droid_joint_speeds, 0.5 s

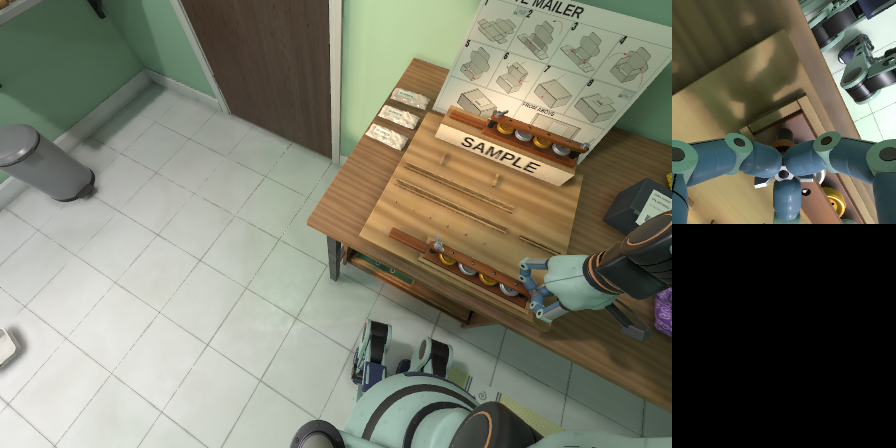R joints 24 -3 141 8 32 -139, 241 -114 76, 0 -1 -100, -33 94 -1, 8, tips 0 -11 131, 9 4 132, -12 9 132. Torso joints 169. Base. Camera 37 227 615, 39 12 -91, 29 -96 0

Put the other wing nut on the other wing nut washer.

[-0.02, 0.01, -0.01, -0.03, 0.03, 2.09, 1.00, 0.000, 0.000, 0.000, 0.000, 0.000, 0.000, 0.000, 0.000, 0.000, 0.000, 0.000, 0.000, 0.000]
